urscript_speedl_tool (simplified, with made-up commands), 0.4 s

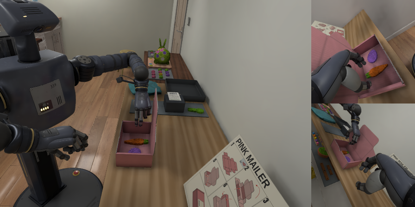R -218 444 442, 26 94 23, 71 -34 61, 34, tips 15 22 125, 24 71 126, 6 71 125, -10 40 66, -22 39 60. L -39 525 750, 1 100 0, -14 0 99, 48, tips 15 -15 125, 24 -78 125, 7 -78 126, -10 -41 66, -21 -39 59. Base. Camera 1428, 4 50 87, 100 -8 0

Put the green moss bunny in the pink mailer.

right: speedl(in_tool([0.000, 0.000, 0.000, 0.00, 0.00, 0.00]), a=5)
right: rq_move(166)
right: set_thumb([0.000, 0.000, 0.000])
right: set_index([0.000, 0.000, 0.000])
right: set_middle([0.000, 0.000, 0.000])
right: set_ring([0.000, 0.000, 0.000])
right: set_little([0.000, 0.000, 0.000])
left: speedl(in_tool([-0.025, 0.224, -0.016, 0.00, 0.00, 0.00]), a=5)
left: rq_move(95)
left: set_thumb([0.000, 0.014, 0.000])
left: set_index([0.000, -0.014, 0.000])
left: set_middle([0.000, -0.015, -0.001])
left: set_ring([0.000, 0.000, 0.000])
left: set_little([0.000, 0.000, 0.000])
set_base([0.000, 0.000, 0.000])
